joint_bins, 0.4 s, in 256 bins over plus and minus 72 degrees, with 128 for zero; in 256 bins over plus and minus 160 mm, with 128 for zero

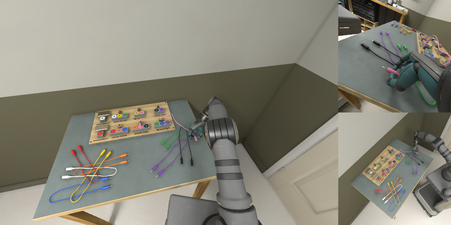R joints -15 59 -24 65 48 97 -112, 463 93 14, -41 -11 -91, -27 96 0, 2, tips 16 27 90, 16 47 92, 5 37 54. Torso joints 539. Base. Camera 20 171 653, 69 10 -71, 15 -99 0

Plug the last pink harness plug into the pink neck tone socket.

129 130 128 125 130 128 131 0 128 127 128 128 128 128 128 128 128 128 128 128 128
